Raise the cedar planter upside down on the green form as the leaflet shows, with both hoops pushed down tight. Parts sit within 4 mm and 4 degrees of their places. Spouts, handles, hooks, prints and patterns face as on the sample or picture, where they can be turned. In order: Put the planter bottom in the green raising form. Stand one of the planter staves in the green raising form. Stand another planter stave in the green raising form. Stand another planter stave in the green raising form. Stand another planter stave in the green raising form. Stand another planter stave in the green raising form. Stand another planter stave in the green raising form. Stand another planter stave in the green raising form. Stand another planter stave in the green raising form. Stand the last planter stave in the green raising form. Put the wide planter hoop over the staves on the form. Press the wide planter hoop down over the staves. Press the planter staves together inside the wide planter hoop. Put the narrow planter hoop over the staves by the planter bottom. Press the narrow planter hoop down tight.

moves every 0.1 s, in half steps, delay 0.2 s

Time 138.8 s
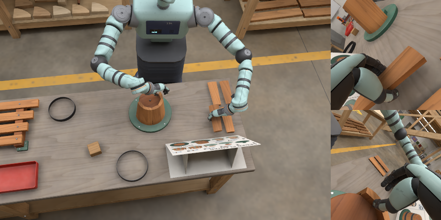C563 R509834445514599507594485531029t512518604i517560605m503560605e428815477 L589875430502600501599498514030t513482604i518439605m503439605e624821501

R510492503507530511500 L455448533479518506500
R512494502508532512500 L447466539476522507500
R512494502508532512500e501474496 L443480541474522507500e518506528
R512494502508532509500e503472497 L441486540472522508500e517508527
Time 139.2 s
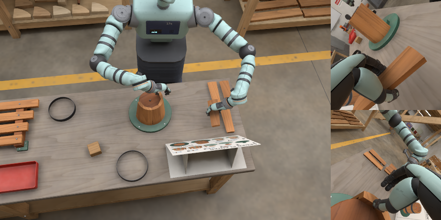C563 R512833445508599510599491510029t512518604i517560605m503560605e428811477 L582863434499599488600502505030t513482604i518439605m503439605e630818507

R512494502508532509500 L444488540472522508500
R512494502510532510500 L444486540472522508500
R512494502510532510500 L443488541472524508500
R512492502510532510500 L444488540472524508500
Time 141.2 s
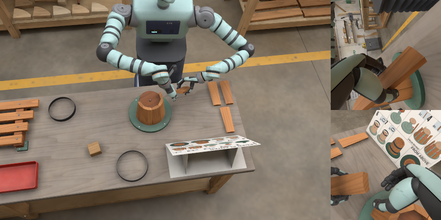C563 R526831445513587548539540417029t512518604i517560605m503560605e442786474 L541855460460569440585504448030t513482604i518439605m503439605e633832519

R509496502513532503500
R509498502513532503500
R507500504513532503500 L499496502498500499500
R507498504514532501500
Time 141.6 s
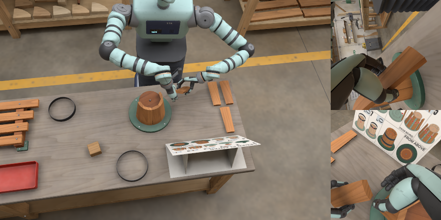C563 R528831445524582553516550415029t512518604i517560605m503560605e446783475 L541855460460569440585504448030t513482604i518439605m503439605e633832519

R507498504513530500500
R506498502510526500500
R503500503507520501500
R500498503506510499500
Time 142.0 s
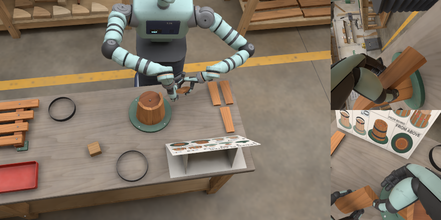C563 R531832446536577554496559419029t512518604i517560605m503560605e449781475 L541855460460569439585503448030t513482604i518439605m503439605e633832519

hold
hold
R505512512497500500500 Lt502488498
R513526521497498500500
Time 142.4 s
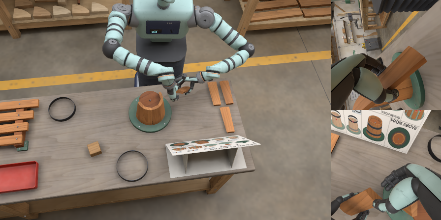C563 R532832446539575554490562422029t512518604i517560605m503560605e449781475 L541855460460569439585503448030t513482604i518439605m503439605e633832519

R515528523
R512522520498500499500
R505512512
hold
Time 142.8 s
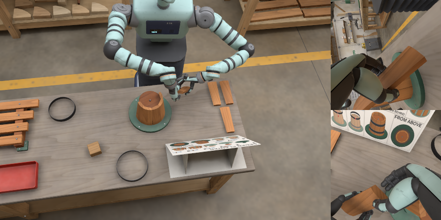C563 R535837449539575553491561421029t512518604i517560605m503560605e451783474 L542855460460569439585503448030t513482604i518439605m503439605e633832519

hold
Rt500503500i500498500m500497500
R497496503t500505500i500495500m500495500
Rm500495500
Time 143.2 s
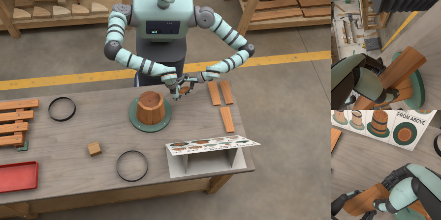C563 R535839450539575553491560421028t512519604i517559605m503560605e451783474 L541855460460569439585503448030t513482604i518439605m503439605e633832519

Rt500505500i500495500m500494500
Rt500504500i500495500m500494500
Rt500504500i501495500m500494500
Rt500504500i501495500m500494500
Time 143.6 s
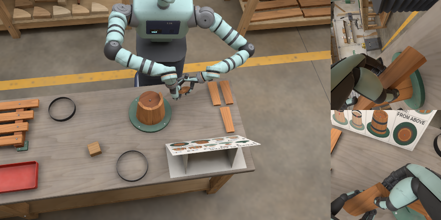C563 R535838450539575553491560421016t512524604i517553605m503553606e451783474 L542855460460569439585503448030t513482604i518439605m503439605e633832519

Rt500499500i500495500m500499500
Rt501505499i500498499m500498499
Rt501512497i499495498m500497498
Rt502519494i499492496m500495497
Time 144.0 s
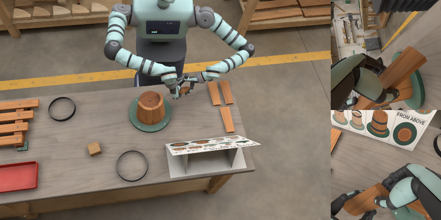C563 R535838450539575553491560421013t512524605i518549606m503550606e451783474 L541855460460569439585503448030t513482604i518439605m503439605e633832519

Ri499491496m500494497
Rt502517494i500490496m501493497
hold
hold
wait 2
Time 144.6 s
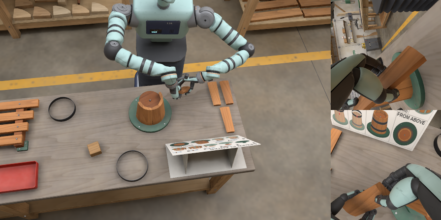C563 R535839450539575553491560421011t513526604i518550605m504550605e451783474 L541855460460569439585503448032t513483604i518438605m503439605e633832519

hold
Lt500491499i500508499
Lt500497500i500503500m500501500
Lt500501500i500499500m500499500
Lt500501500i500499500m500499500
Lt500501500i500499500m500498500
Lt500501500i500498500m500497500
Lt500505500i500495500m500493500
Lt500513500i500488500m500488500
Lt500513500i500489500m500489500
Lt500508500i500493500
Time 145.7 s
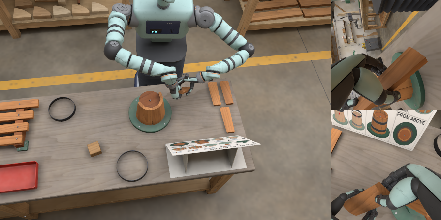C563 R535839450539575553491560421011t513526604i518550605m504550605e451783474 L541855460460569439585503448046t513490604i518431605m503431605e633832519

hold
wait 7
L499494504
L508480519
L519466534
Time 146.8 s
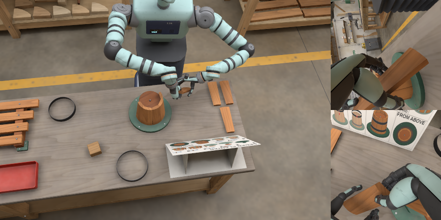C563 R535839450539575553491560421011t513526604i518550605m504550605e451783474 L542855460460569439585503448061t513498604i518424605m503424605e633832519

L532468537508494499500
L541478531518488497500
L545494521522484495500
R496496502499500502500 L545506511525480495500
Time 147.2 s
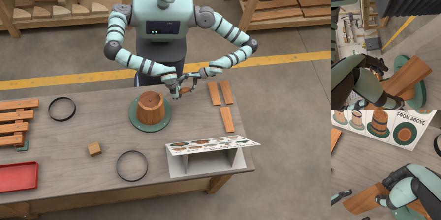C563 R535838450539575553491560421011t513526604i518550605m504550605e451783474 L548849467463571441587505451061t513498604i518424605m503424605e639823526

R489496507493502505500 L546512507528480494500
R482494516487504510500 L546512507526480493500
R474492522482506516500 L545512508526480493500
R470490527478508521500 L545512511526480493500
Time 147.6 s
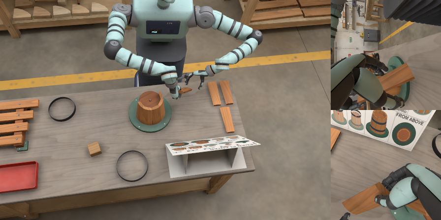C563 R534838451538578550488557419011t513526604i518550605m504550605e450780475 L559851469474583452593509466061t513498604i518424605m503424605e643815532

R469492529475508524500 L546512510526478493500
R467492527475508524500 L546512507526478493500
R467494525477508522500 L546512507526480493500
R465494523478510521500 L545512508525480495500
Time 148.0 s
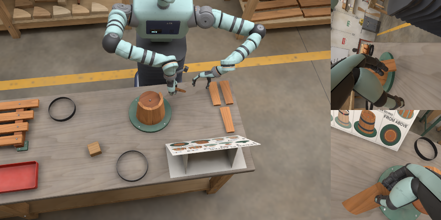C563 R527838456526591533475539411011t513526604i518550605m504550605e451768479 L570855471485593466598510483061t513498604i518424605m503424605e644809536

R461496522478512521500 L546512507525480495500
R459498521478512521500 L546514507526480493500
R455502514479516522500 L548520508526480493500
R451506506483520520500 L549526509526480493500
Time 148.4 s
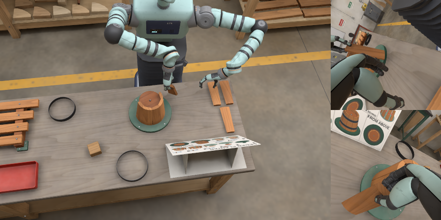C563 R519838460513598515463518409011t513526604i518550605m504550605e455759484 L581859472493598484600507501061t513498604i518424605m503424605e645804538

R454508496490520512500 L542532509517486496500
R461508491495516506500 L529534508508494496500
R477506494497510503500 L513522506
hold
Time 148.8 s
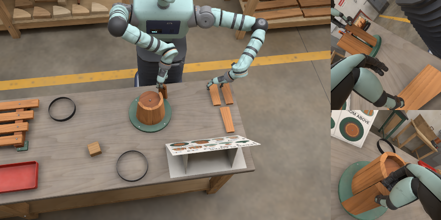C563 R509840460503600503449504414011t513526604i519550605m504550605e457755487 L591866474497600499599503513061t513498604i518424605m503424605e645805539

R497496503
hold
Rt503517494
hold
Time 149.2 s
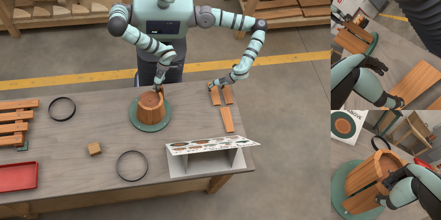C563 R507840459502600502447503415011t513526604i519550605m504550605e457755487 L592868475498600500599502514061t513498604i518424605m503424605e645805539

R494502498497500500500 L497508503
R486506491495500503500 L498528506500500497500
R485506487493500505500 L498542506501500496500
R490504487493500502500 L498546506501500496500e498524490
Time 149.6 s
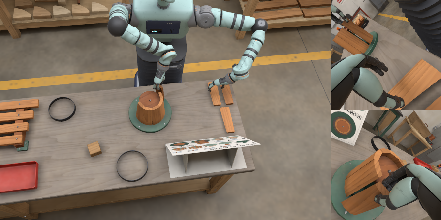C563 R507841459501600501447501415011t514526604i519550605m504550605e457755487 L592870475499600500599501514061t513498604i518424605m503424605e645807539

R493502489496500502500 L498540506
R494500492 L497532503500500497500
R492500494501500498500 L497520503t500493500i500505500m501505500
R492500494503500497500 L497506503
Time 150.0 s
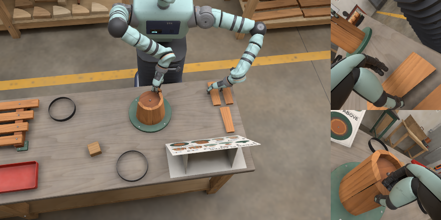C563 R505842456499600498447497415011t514526604i519550605m504550605e457756486 L592880476501600500599499514061t513498604i518424605m503424605e644812537

R494500495503500497500t500509498i499495499m500497499 Li500505500m500505500
R495498496t500499500i500499500m500499500 Lt500495500i500505500m500505500
R497498497501500498500i500501500m500501500 Lt499500500i500505500m500505500
Rt500499500i500501500m500502500 Lt500499500i500501500m500500501
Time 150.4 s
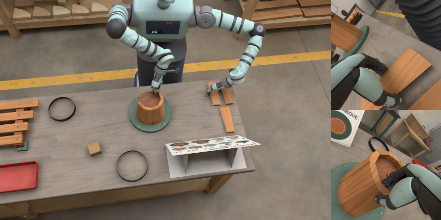C563 R504843454500600499447500415012t514526605i518550605m504550606e455757485 L592882476502600500599498514051t513492604i518429605m503429605e644813537

Rt500499500i500502500m500503500 Lt500491500i500503500m500501500
R497498503t500498500i500503500m500503500 Lt501484499i500506500m500502500
R497488503t500493500i500508500m500508500 Lt501482498i500510499m500505499
R497470503t500495500 Lm500506499
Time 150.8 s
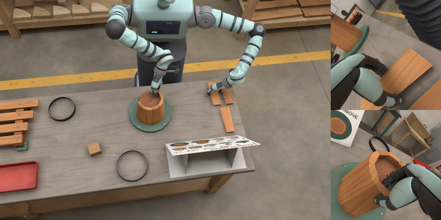C563 R504843454501600500447500415016t514524605i518552606m504552606e455758485 L592882476502600500599498514048t513491604i518430605m503430606e644813537

R497460503 L499490502t501484497i499512498m500508498
R497460503t499499500 L499476502i499512499
R499470502i499501500 L497468503t501484498i499512499m500508499
R499486502 L497468503t501488498i500510499m500505500
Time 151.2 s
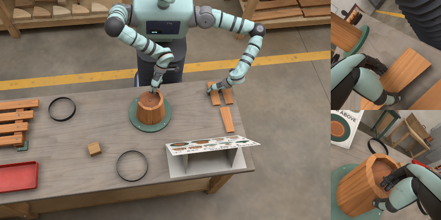C563 R504837454501600500447500415028t513519605i518560606m504560606e453754488 L592881476502600500599498514037t513484604i518435605m503434605e645811538

L499474502i500511498m500504500
Li500512498m500504500
Lt501489498
R497496503 Lm500502499
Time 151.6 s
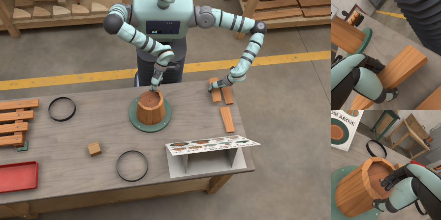C563 R504834454501600500447500415029t513518605i517560606m504560606e453753488 L592876476502600500599498514028t513479603i518437605m503440604e645808538

hold
hold
R505496494507496495500 L494468501
R513494487513492487500 L488440498497502500500
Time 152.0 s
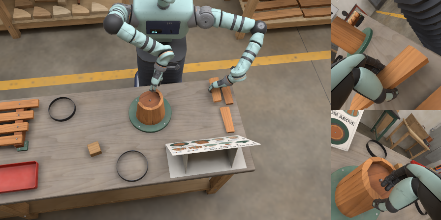C563 R504834454501600500447500415029t513518605i517560606m504560606e453753488 L592876476502600500599498514028t513479603i518438605m503441604e645808538

R518494481518488481500 L462436490489508501500
R522494479521484478500 L437444479482514503500
R525496476523484478500 L419458472478518505500
R526496475525484479500 L410472470472520506500
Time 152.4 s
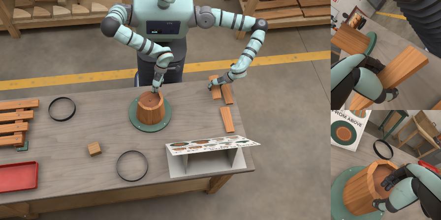C563 R508834451511599511454515413029t513518605i517560606m504560606e446759485 L587865474501600495600499510028t513479603i518438605m503441604e644805536

R527496476525484479500 L407480468471522507500
R527498476525484479500 L407482468472522506500
R527500476525486479500 L406482469472522506500
R527500476526486480500 L406480469472522506500
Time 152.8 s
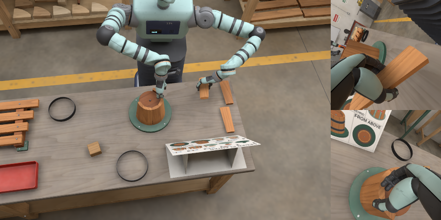C563 R515833445523592532469538413029t513518605i517560606m504560606e444768480 L567859466494597475600504493028t513479603i518438605m503441604e640815525

R529500477528484482500 L408480471471522504500
R529502477527484483500 L412482472472520506500
R528504479527486483500 L427486476478516505500
R528504479525486485500 L446488481482512503500
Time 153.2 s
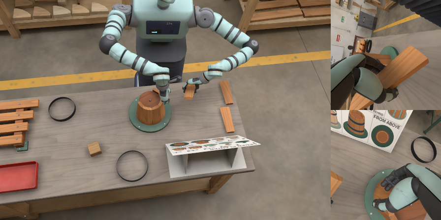C563 R522833440530579553486559421029t513518605i517560606m504560606e449779475 L546855459485589457597504476028t513479603i518438605m503441604e631825511

R524504483523488488500 L469492490489508501500
R517504488518490491500e554548498
R508500496e533534498 L497498503499500502500
R500498503501500498500
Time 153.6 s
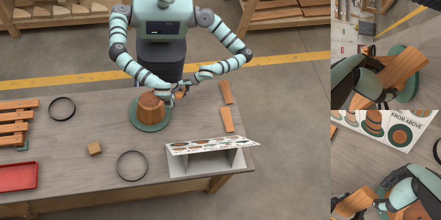C563 R527834435531564570500574433029t513518605i517560606m504560606e460790473 L536854455480584449595503468028t513479603i518438605m503441604e626827506

hold
hold
hold
hold
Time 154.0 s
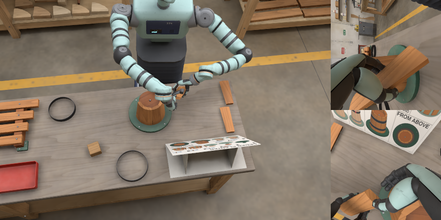C563 R528835435532562572502575434029t513518605i517560606m504560606e461791473 L536854455480584449595504468028t513479603i518438605m503441604e626828507

L500496503
L500496503
hold
hold
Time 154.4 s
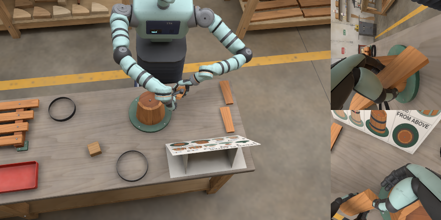C563 R528835435532562572502575434029t513518605i517560606m504560606e461791473 L537854455479584449595504468028t513479603i518438605m503441604e626828507

R503506518497500500500
R512516533494498501500e483518496
R510518534
R508516528
R504508517
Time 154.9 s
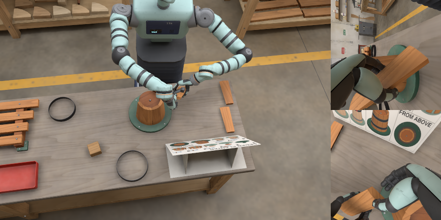C563 R530837439531564571502574432029t513518605i517560606m504560606e458793473 L537854455479584449595504468028t513479603i518438605m503441604e626828507

hold
hold
Rt500504500i500496500m500496500
Rt500506500i500494500m500494500
Rt500506500i500494500m500494500
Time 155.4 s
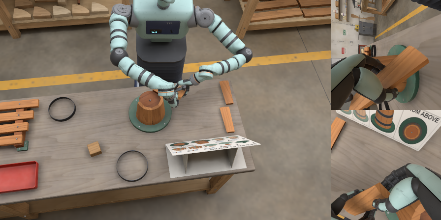C563 R531839442531564571502574432029t513518605i517560606m504560606e457794473 L537854455479584449595504468028t513479603i518438605m503441604e626828507

Rt500505500i500494500m499494500
Rt500505500i500494500m499494500 Lt503489498m500502499
Rt500505500i500494500m500494500
Rt500501499m500498499
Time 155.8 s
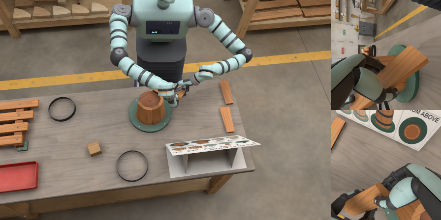C563 R531839442531564571502574433015t513525605i517553606m503552606e457794473 L537854455479584449595504468028t513479603i518438605m503441604e626828507

Rt500508497i500496498m500497498
Rt501515495i500493496m500496497
Rt502519494i500490496m500494498
Rm501494497
